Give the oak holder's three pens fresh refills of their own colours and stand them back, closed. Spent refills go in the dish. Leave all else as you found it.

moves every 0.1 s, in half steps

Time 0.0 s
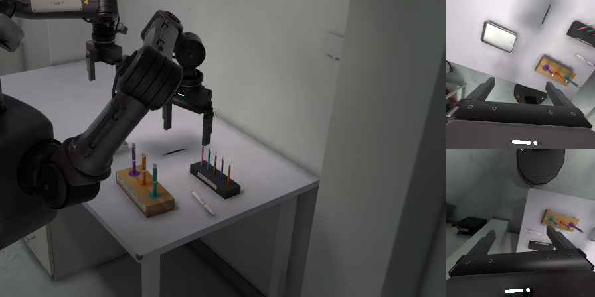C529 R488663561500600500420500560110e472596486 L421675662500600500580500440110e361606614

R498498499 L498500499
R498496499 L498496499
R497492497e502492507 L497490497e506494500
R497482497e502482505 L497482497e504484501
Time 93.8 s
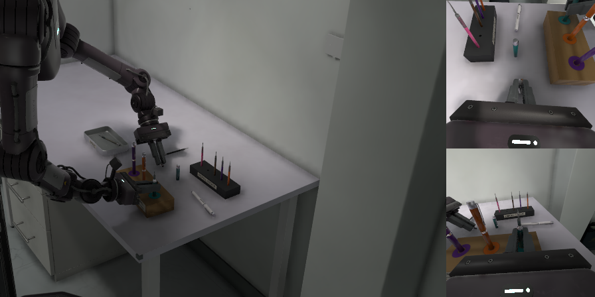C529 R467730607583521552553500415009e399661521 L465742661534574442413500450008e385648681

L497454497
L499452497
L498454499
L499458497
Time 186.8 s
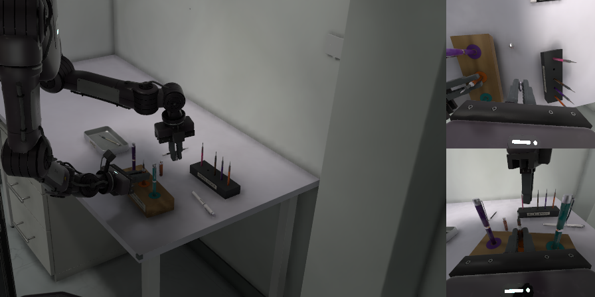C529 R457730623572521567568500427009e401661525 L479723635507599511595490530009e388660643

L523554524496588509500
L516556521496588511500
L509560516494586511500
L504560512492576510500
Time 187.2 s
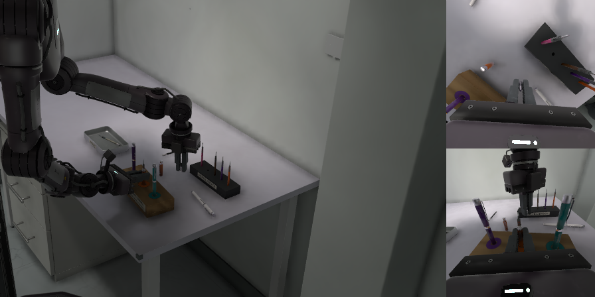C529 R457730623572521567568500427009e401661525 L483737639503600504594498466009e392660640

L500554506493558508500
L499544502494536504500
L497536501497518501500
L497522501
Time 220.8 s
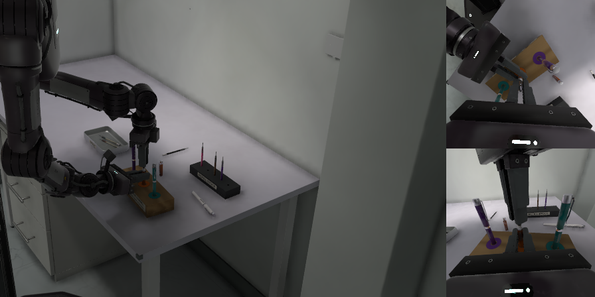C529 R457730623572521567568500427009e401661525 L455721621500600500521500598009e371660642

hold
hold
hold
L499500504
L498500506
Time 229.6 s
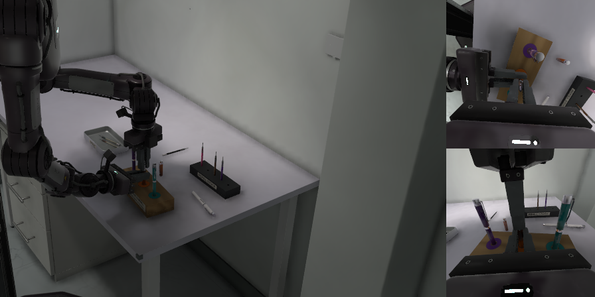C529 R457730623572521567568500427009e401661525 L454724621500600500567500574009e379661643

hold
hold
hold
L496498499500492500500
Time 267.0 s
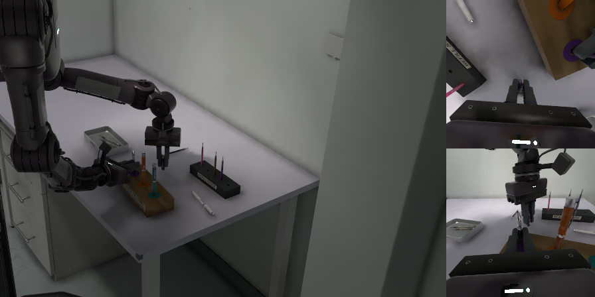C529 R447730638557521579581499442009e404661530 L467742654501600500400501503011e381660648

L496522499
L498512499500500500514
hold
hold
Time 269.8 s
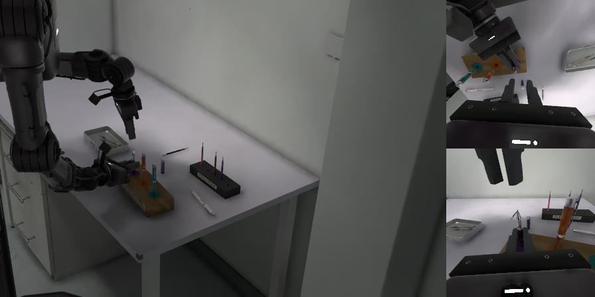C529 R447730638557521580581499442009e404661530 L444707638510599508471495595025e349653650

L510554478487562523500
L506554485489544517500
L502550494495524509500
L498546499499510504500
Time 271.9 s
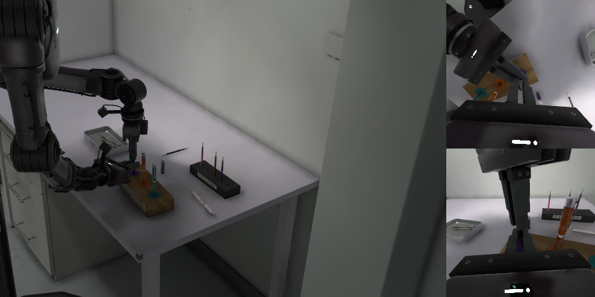C529 R447730638557521580581499442009e404661530 L445724636500600500497500600009e358658639

L498498499500406500500
L498498499501386498500
L498498499501382498500
L498498499500382500500
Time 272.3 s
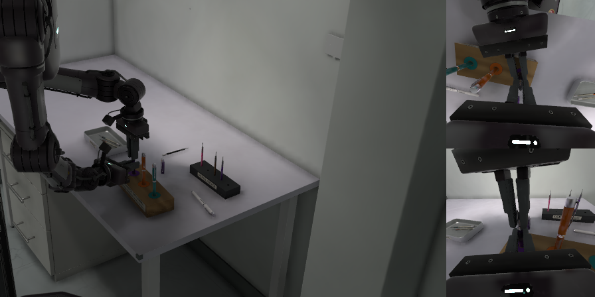C529 R447730638557520580581499442009e404661530 L445723636501600500427501568009e355657639

L498498499500382500500
L498498499500382500500
L497498501500382500500
L497500501499382502500
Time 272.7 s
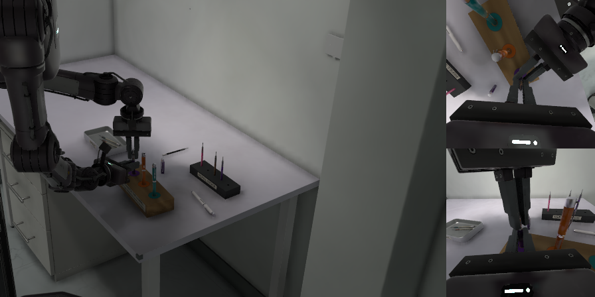C529 R447730638557520580581499442009e404661530 L445723636501600499401501485009e355657638

L497500501501382503500
L497500501502382501500
L497498501500382500500e520506497
L496498500499382502500
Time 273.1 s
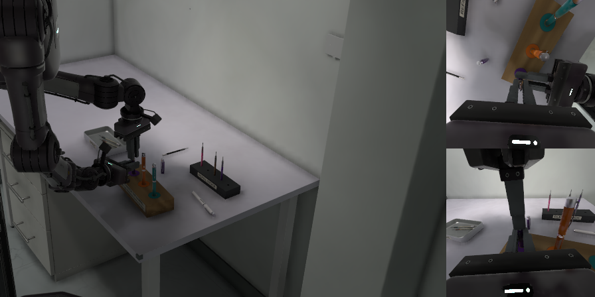C529 R447730638557521580581499442009e404661530 L445723636501600500451500413009e358658637

L498500499499384502500
L498500499500382500500
L496498499500382500500
L496498499500382500500
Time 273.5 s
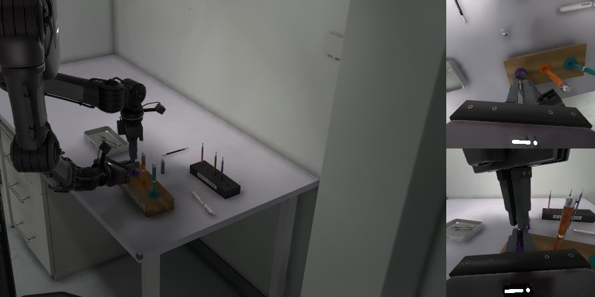C529 R447730638557520580581499442009e404661530 L445723636501600500537500407009e362659635

L496498499499382502500e519504494
L498500499499382502500e507502503
L498500499500382500500e504500501
L496498499500384500500e502502501
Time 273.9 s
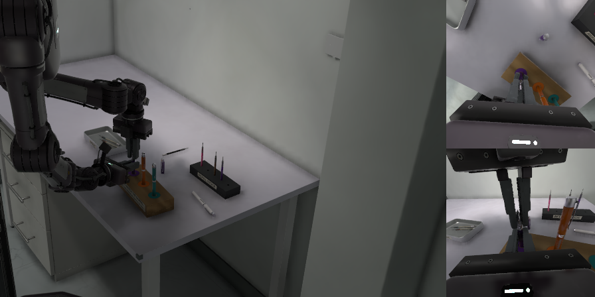C529 R447730638557521580581500442009e404661530 L445723636500600500596500471009e365659635

L499498497500382500500e503500499
L499498497500382500500e502500501
L499498497500382500500e499500502
L498498499500382500500e501502503
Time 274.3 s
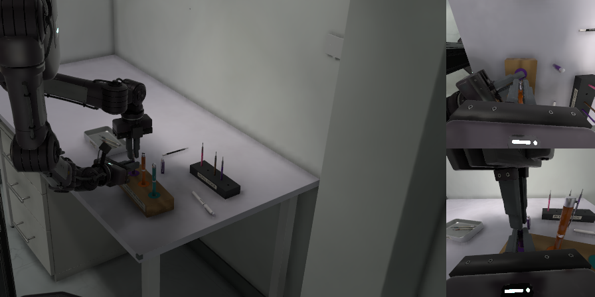C529 R447730638557521580581500442009e404661530 L445723636500600500583500556009e365659635

L498498499500382500500e502502501
L499498497500382500500e500502500
L499498497500382500500e500502500
L498498499500380500500e503502499
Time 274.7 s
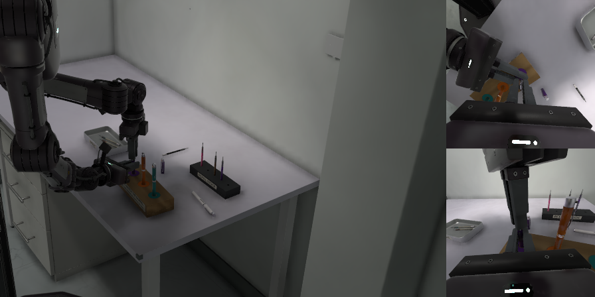C529 R447730638557521580581500442009e404661530 L445723636500600500508500600009e365659635

L498498499500388500500e506502496
L498498499500432500500
L498500499500476500500
hold
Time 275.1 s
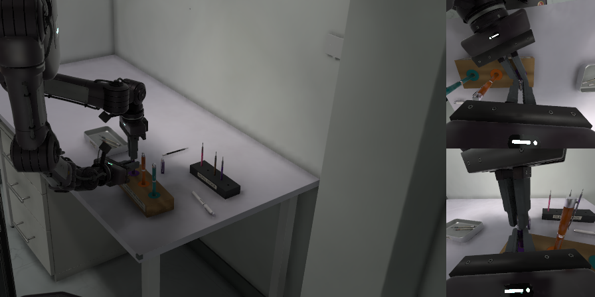C529 R447730638557521580581500442009e404661530 L445723636500600500456500590009e366659633

hold
L498498499500502500510
L498498499500500500507
hold
hold
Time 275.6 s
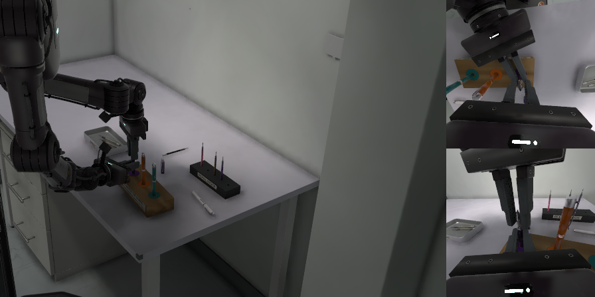C529 R447730638557521580581500442009e404661530 L445723636500600499455501589019e366659633

L499500497500510500500
L501500498500550500500
L498500499501594498500
L498500499501614498500
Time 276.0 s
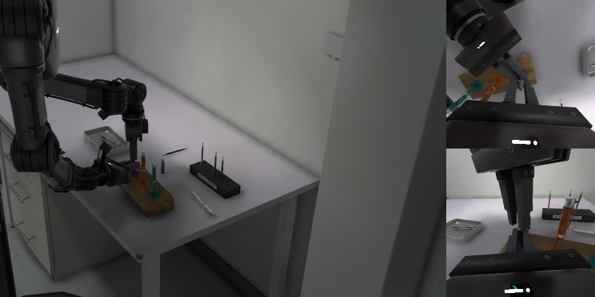C529 R447730638557521580581500442009e404661530 L445724636500600500491500600016e363659635

L498498499500618500500
L498498499500618500500
L498498499501616498500
L499498497501616498500
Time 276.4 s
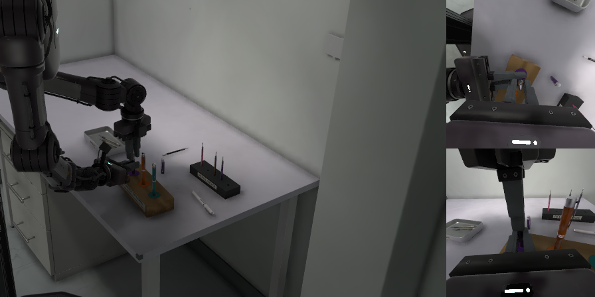C529 R447730638557521580581500442009e404661530 L445723636500600500572500569016e359658638

L499500497500618500500
L498500499500618500500
L498498499500618500500
L499498497500618500500
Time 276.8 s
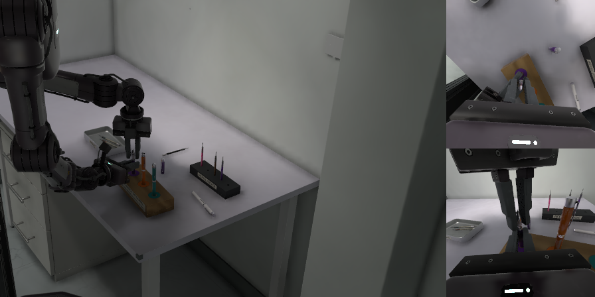C529 R447730638557521580581500442009e404661530 L445724636500600500599500486016e356657639

L499498497500616500500
L499498497500616500500
L498498499500618500500
L498500499500618500500
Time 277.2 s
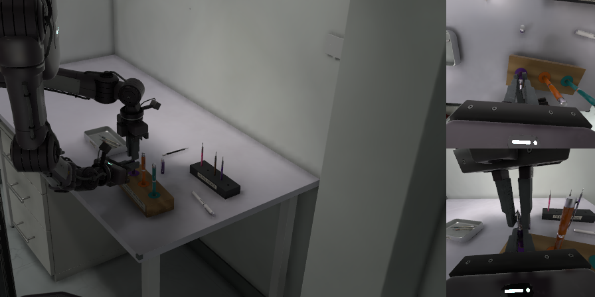C529 R447730638557521580581500442009e404661530 L445723636500600500551500414016e355657640

L499500497500616500500
L499498497500616500500
L501498498500618500500
L499500497500618500500e527510502
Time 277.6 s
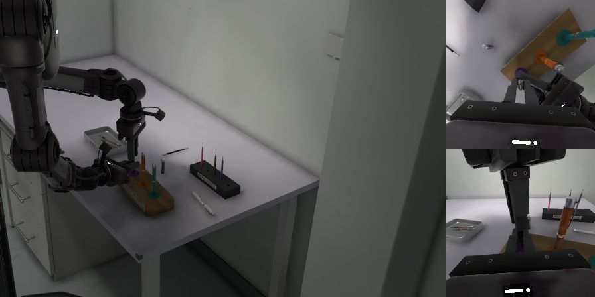C529 R447730638557521580581500442009e404661530 L445723636501600500465500406016e357657640

L499500497500618500500
L498498499500618500500
L498498499500618500500
L497500497502616501500
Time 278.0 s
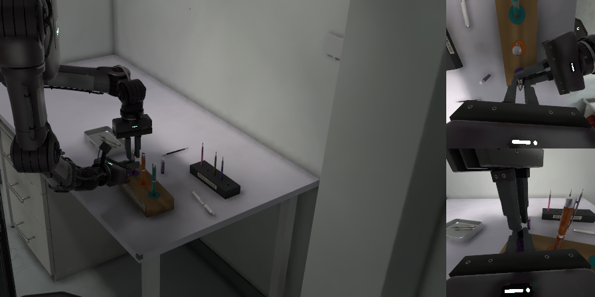C529 R447730638557521580581500442009e404661530 L445724636501600500405501469016e363659642

L499498497502616501500e519502507
L498498499499618502500e506502496
L497500497500618500500e501498496
L499500497500618500500e502500501
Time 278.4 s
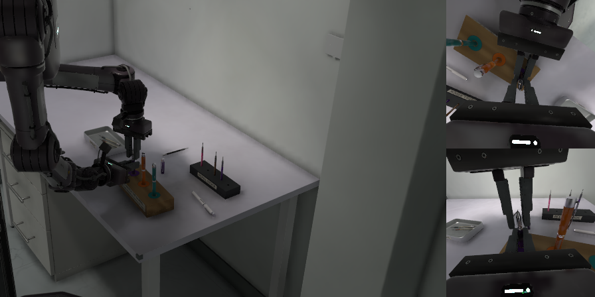C529 R447730638557521580581500442009e404661530 L445724636500600500416500555016e365659643

L498498499500610500484e501500498
L498498499500568500500
L499500497500524500500
hold
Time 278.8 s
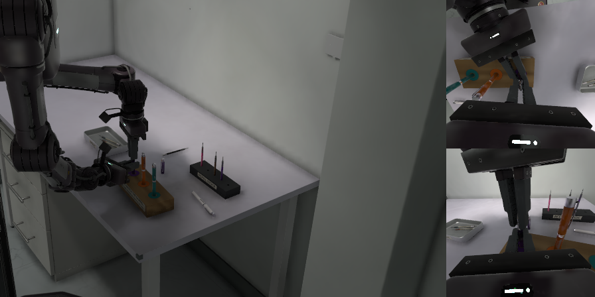C529 R447730638557521580581500442009e404661531 L445723636500600500456500590009e366659643

L498500499500490500500
L498500499501450498500
L498500499500406500500
L498500499500384500500
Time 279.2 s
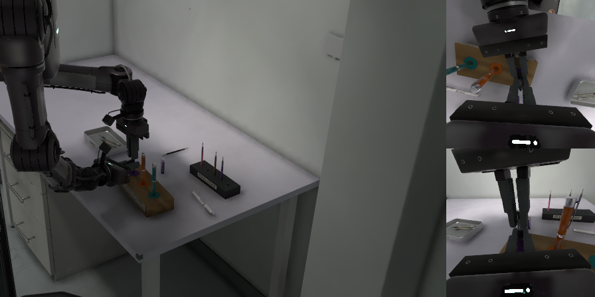C529 R447730638557521580581499442009e404661531 L445723636500600499427500568009e363659641

L498500499500380500500
L498500499500382500500
L498498499500382500500
L498500499500382500500
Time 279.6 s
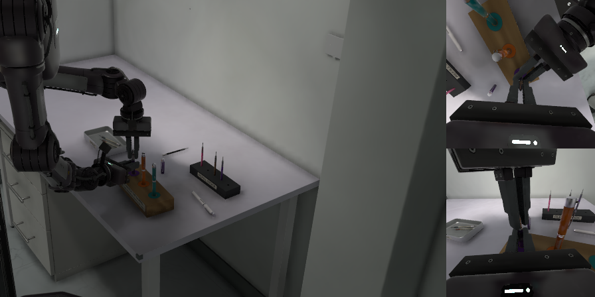C529 R447730638557521580581499442009e404661531 L445723636501600500401500484009e358657639

L498500499500382500500
L498500499500382500500
L498500499500384500500
L498500499499384502500
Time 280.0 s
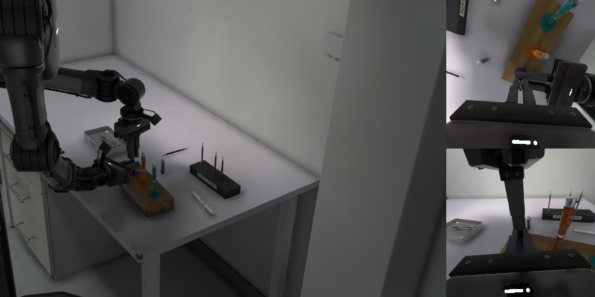C529 R447730638557521580581499442009e404661531 L445723636501600500450500413009e355657639

L498500499499382502500
L498500499500382500500
L498500499500382500500
L498500499500382500500
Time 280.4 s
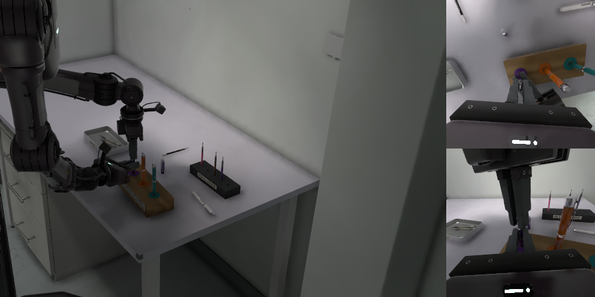C529 R447730638557521580581500442009e404661531 L445723636500600500537500407009e355657639

L498500499500382500500
L498500499500384500500
L499500497500384500500
L499500497500382500500
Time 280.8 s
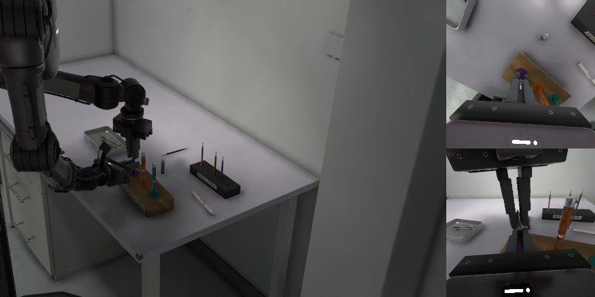C529 R447730638557521580581500442009e404661531 L445723636500600500596500471009e358658638

L499500497500382500500
L498500499500382500500
L499500497500382500500
L499500497500382500500
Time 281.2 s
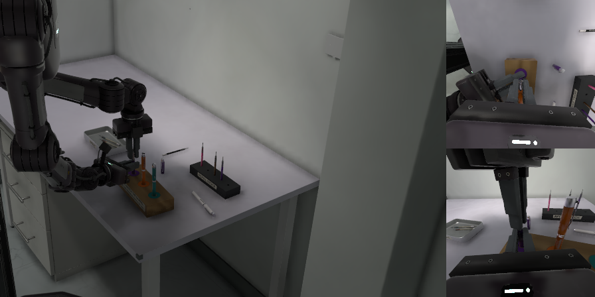C529 R447730638557521580581500442009e404661531 L445723636500600500582500557009e363659636

L499500497500384500500e512504490
L498500499500382500500e501502496
L498500499500382500500e499502497
L498500499500382500500e501502496
